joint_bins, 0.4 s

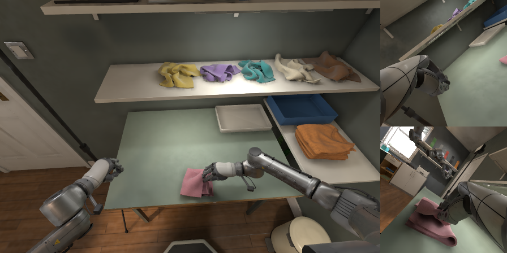R joints 17 41 -47 86 131 -48 -103, 445 -102 856, 4 63 -77, 5 77 63, 0, tips 17 40 135, 26 56 136, 7 57 137, -11 51 132. L joints -18 48 -30 124 -13 -27 48, 451 274 983, 40 -14 -91, -85 30 -42, 0, tips 18 -46 133, 25 -55 136, 6 -53 134, -12 -55 131. Torso joints 928. Base. Camera 130 -5 1623, 65 -4 -76, -6 -100 0

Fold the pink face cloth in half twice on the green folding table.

125 122 136 114 134 114 116 0 128 128 128 128 128 128 128 128 128 128 128 128 128 128 128 128 128 128 128 1 128 128 128 128 128 128 128 128 128 128 128 128 128 128 128 128
